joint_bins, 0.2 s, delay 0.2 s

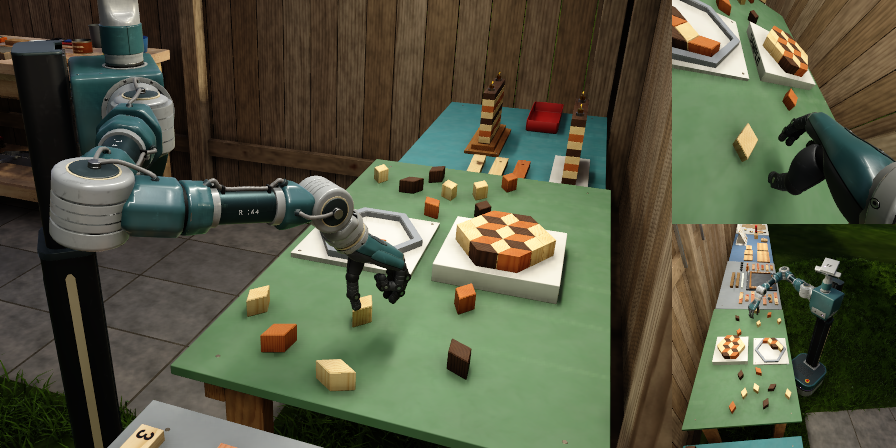R joints 89 109 -99 118 84 -43 3, 382 -435 77, 0 1 -100, 99 13 0, 49, tips 14 15 125, 23 79 126, 7 79 125, -10 40 66, -21 39 60. Torso joints 679. Base. Camera -20 -1319 650, 32 85 -41, 94 -35 1

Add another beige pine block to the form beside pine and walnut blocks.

135 143 122 113 152 118 81 132 128 128 128 128 128 128 128 128 128 128 128 128 128 128 128 129 128 128 128
